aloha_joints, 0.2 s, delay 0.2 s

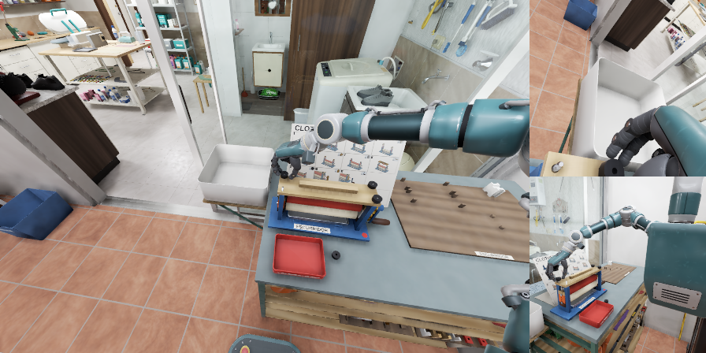R joints 114 29 -127 93 128 -30 -27, 569 4 202, 1 1 -100, 39 92 1, 29, tips 15 25 124, 24 69 125, 6 69 125, -10 40 66, -22 40 58. Torso joints 791. Base. Camera 134 7 634, 69 10 -72, 14 -99 0
[1.987, 0.511, -2.219, 1.628, 2.239, -0.526, -0.468, 0.30, 0.015, 0.025, 0.124, 0.024, 0.069, 0.125, 0.006, 0.069, 0.125, -0.010, 0.040, 0.066, -0.022, 0.040, 0.058, 0.791, 0.000, 0.000, 0.000]

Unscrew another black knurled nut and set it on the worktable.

[2.222, 0.322, -2.553, 1.754, 2.131, -0.210, 0.134, 0.30, 0.015, 0.025, 0.124, 0.023, 0.068, 0.126, 0.006, 0.069, 0.126, -0.010, 0.040, 0.066, -0.021, 0.040, 0.058, 0.791, 0.000, 0.000, 0.000]
